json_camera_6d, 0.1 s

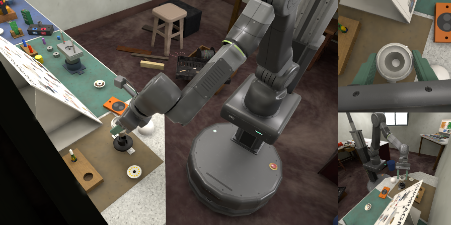R -149 34 764, -57 37 73, 39 -67 64, 56. Camera 705, 7 -67 -74
{"arm": {"position": [-0.149, 0.034, 0.764], "rotation": [-0.722, -0.650, -0.238, 0.389, -0.666, 0.637], "gripper": 0.056}}

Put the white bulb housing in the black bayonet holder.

{"arm": {"position": [-0.148, 0.039, 0.771], "rotation": [-0.719, -0.655, -0.231, 0.400, -0.662, 0.633], "gripper": 0.050}}
